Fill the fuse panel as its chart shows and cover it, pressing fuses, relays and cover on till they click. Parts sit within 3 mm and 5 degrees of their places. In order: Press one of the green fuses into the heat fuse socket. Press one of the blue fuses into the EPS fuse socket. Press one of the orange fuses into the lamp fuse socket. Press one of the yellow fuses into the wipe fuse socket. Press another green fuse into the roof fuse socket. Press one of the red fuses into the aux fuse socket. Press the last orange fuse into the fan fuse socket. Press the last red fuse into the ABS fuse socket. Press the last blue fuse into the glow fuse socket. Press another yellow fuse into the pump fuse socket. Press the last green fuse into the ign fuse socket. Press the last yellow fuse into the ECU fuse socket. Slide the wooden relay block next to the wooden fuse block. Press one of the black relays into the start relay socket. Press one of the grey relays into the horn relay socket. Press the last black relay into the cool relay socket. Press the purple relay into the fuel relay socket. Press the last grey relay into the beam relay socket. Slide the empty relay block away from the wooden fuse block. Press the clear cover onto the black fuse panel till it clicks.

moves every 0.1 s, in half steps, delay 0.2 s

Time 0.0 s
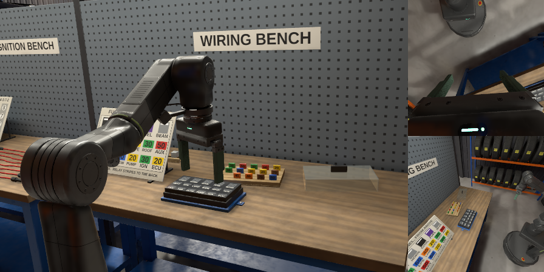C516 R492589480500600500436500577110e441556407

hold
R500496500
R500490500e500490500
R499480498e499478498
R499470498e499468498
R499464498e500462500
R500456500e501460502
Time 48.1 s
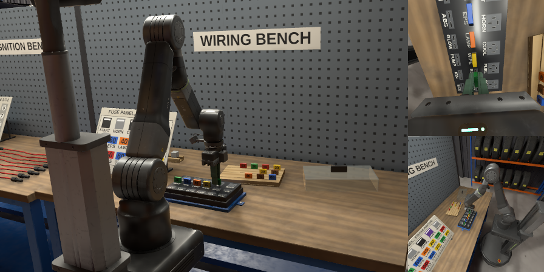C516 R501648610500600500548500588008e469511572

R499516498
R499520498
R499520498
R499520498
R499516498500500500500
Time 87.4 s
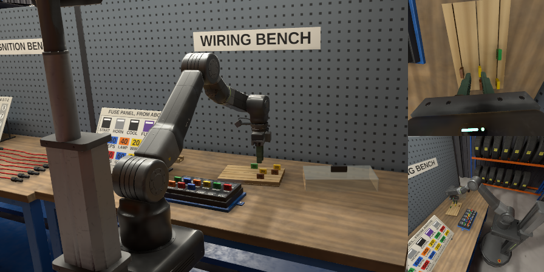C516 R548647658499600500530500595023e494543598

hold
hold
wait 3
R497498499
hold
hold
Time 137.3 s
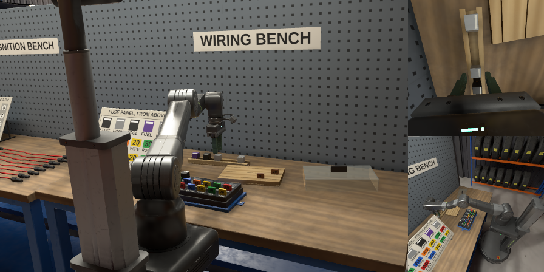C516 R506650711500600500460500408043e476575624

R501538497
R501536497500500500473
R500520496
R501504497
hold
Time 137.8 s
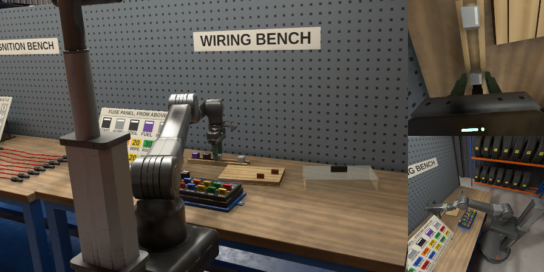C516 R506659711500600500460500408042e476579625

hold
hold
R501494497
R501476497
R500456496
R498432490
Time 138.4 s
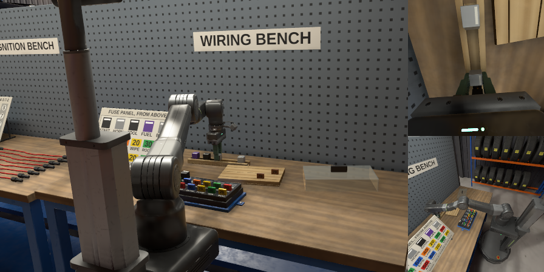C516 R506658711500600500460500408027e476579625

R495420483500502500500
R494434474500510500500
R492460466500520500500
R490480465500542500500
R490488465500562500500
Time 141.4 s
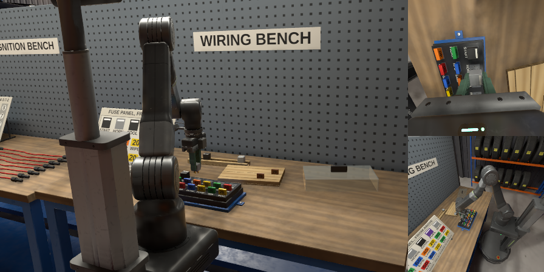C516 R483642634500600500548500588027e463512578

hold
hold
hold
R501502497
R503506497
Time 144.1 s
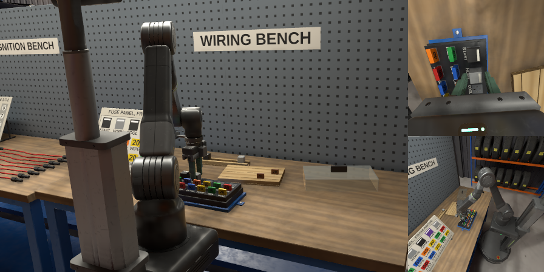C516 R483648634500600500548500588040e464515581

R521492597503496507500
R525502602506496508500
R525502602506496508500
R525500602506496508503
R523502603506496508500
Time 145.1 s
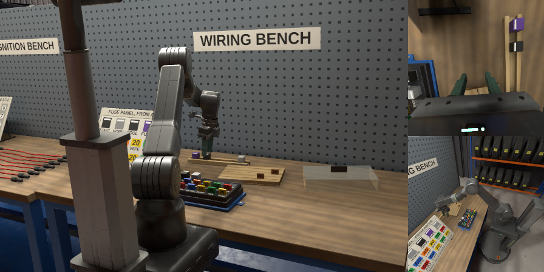C516 R494643685486599507543500590043e474539606

R490506602504498509500
R489514583505498507500
R492528549
R496528521503500501500
R499514507
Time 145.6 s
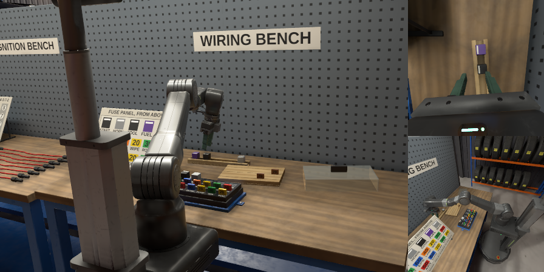C516 R493645713478597509540501592043e476568622

hold
hold
hold
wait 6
R501514497
R501532497
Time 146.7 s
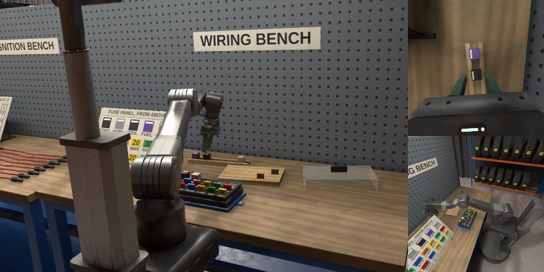C516 R493649717478597510540500592043e476574624

R501540497
R501534497500500500473
R501520497
hold
hold
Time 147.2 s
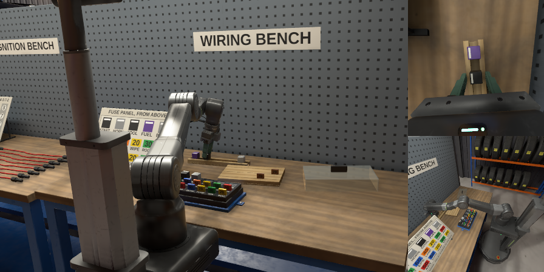C516 R493657717478597510540500592043e476578625

hold
hold
R500494496
R500476496
R500454496
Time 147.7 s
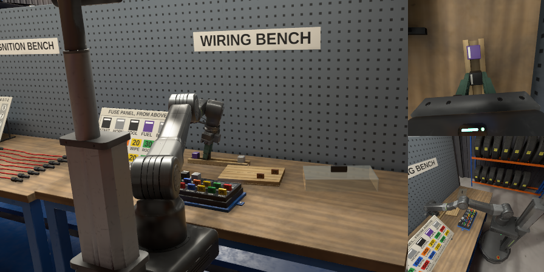C516 R493658717478597510540500592027e476579625

R501430491
R500418485500496500500
R500434468500474500500
R501460450500448500500
R502480436498432501500
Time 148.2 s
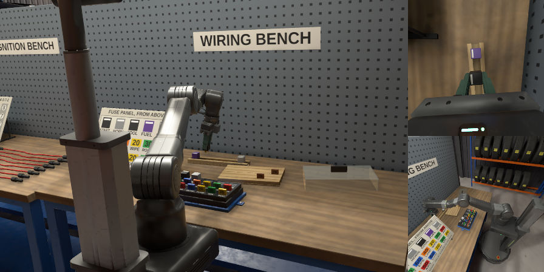C516 R493644715478597510539500592027e476570622

R502492428498426501500
R503498423500424500500
R504496422500424500500
R505496424497424499500
R506498426497424499500
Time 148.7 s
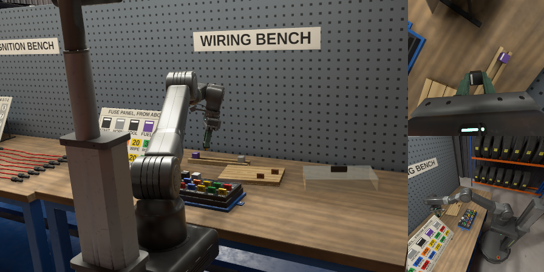C516 R493639699476597495478499597027e476557617

R507496428500424500500
R509496427500424500500
R508496425499424498500
R506496426499424498500
R506496426499422498500
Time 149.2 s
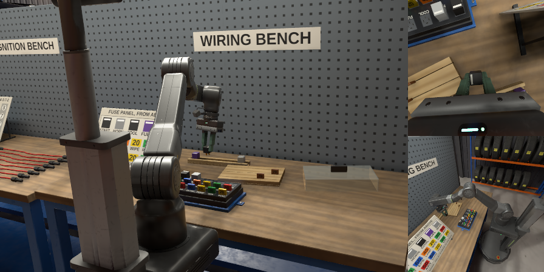C516 R495639679485597480418499558027e474544610

R505498424497422499500
R504496422498424501500
R502496421500424500500
R500496418500424500500
R500496416499424498500
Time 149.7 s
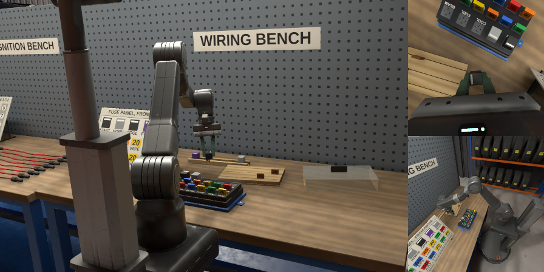C516 R496638658503597475401500487027e469530599

R496498413499424498500
R492500414500428500500
R493508425500440500500
R495520441500454500500
R498534468500476500500
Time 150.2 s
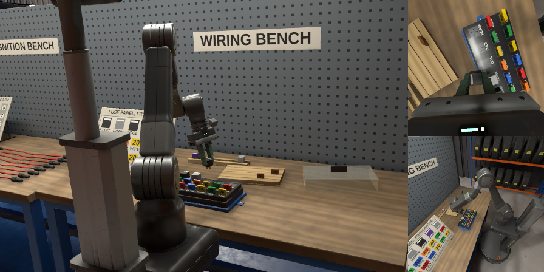C516 R495638635519597484434500425027e464516583

R500540489500494500500
R499528498
hold
hold
hold
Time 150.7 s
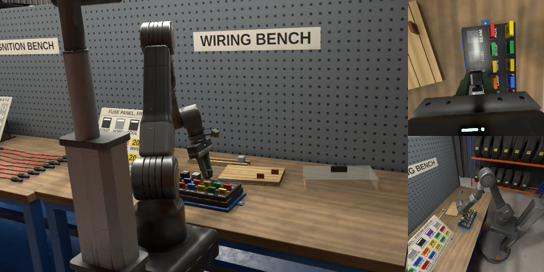C516 R494647627522597488452500412027e463516583

R501500497
R501504497
R501508497
R501508497
R501510497
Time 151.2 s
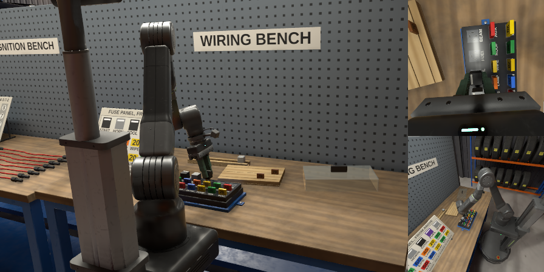C516 R494647627522597488452500412027e463516583

R499514498
R502518499
R501520497
R503522497
hold
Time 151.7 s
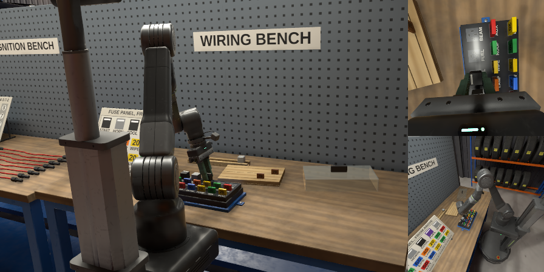C516 R494650627522597488452500412027e463517585

R501506497
R501498497
R501496497
hold
hold
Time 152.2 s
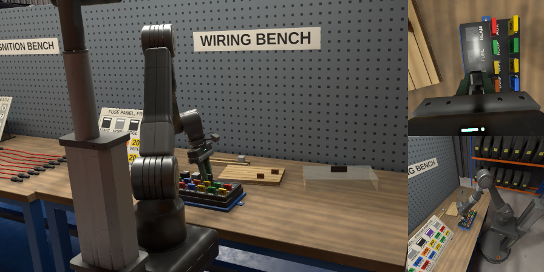C516 R494651627522597488452500412027e463518586

R501496497500498500513
hold
hold
hold
hold
hold
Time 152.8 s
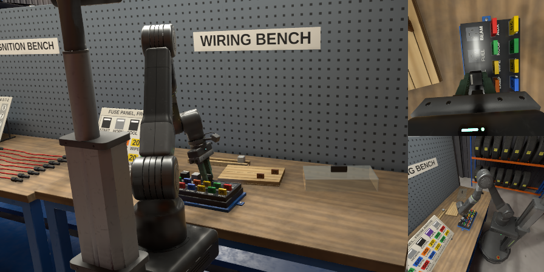C516 R495650627522597488452500412039e464518585

R499488498
R499468498
R497458519502500504500
R494462554506500510500
R492476586509498516500
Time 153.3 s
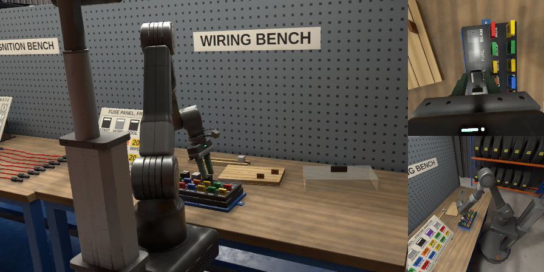C516 R494646628521597488452500412040e463516583

R491492599510496520500
R492502605511496521500
R494502606512498523500
R494502606512498523500
R494502604511496521500
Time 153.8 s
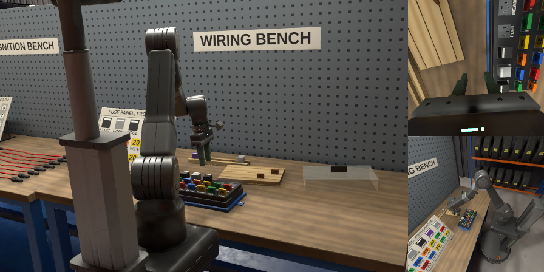C516 R492642653505600497455500411040e466520589

R492500605511496521500
R490500606513498521500
R487500605513498521503
R483500605511498521500
R478500604511498521500
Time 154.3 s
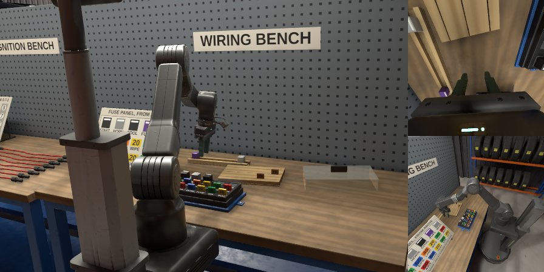C516 R490643684484599507457500410040e471535603

R475500601510498520500
R470502599510498520500
R465506599511498521500
R470516580508498518500
R484530546
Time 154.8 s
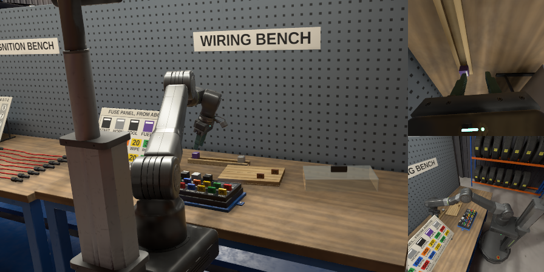C516 R483643713466593515460500409043e475557617

R492528518
hold
hold
hold
R501500497
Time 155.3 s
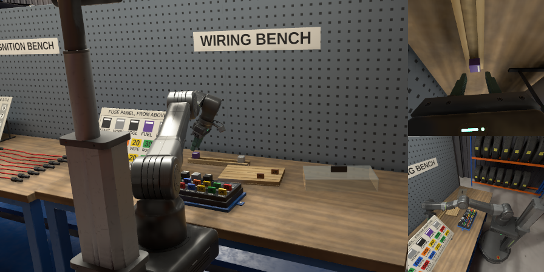C516 R479649722460590517460500408043e475577625

hold
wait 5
R501498497
hold
R501498497
hold
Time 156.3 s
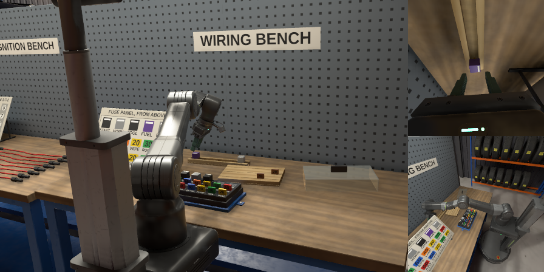C516 R480649722460590517460500408043e475577625

hold
hold
hold
hold
R500496496
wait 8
R501516497
R501532497
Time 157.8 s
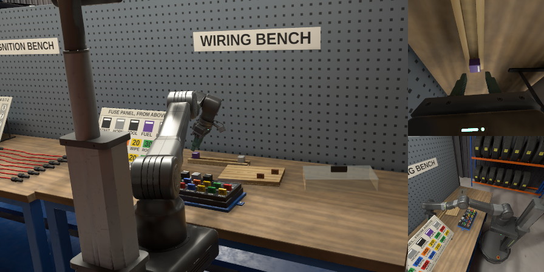C516 R480649722460590517460500408043e475577625

R501540497
R501534497502502499473
R500518496
R500502496
R501498497
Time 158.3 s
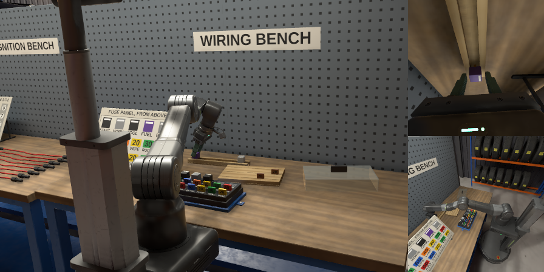C516 R480657722460590517460500409043e475580625

hold
hold
R500496496
R500478496
R501454497
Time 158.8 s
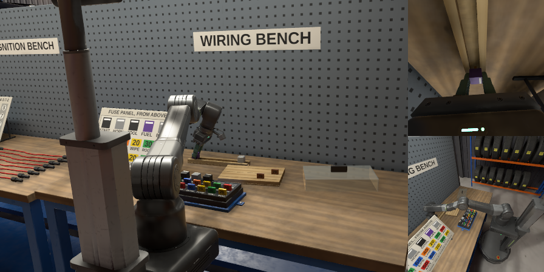C516 R480658722461590518459500409027e475580625

R502430495
R504420490500502500500
R511432480500522500500
R519456468500546500500
R527476456500562500500
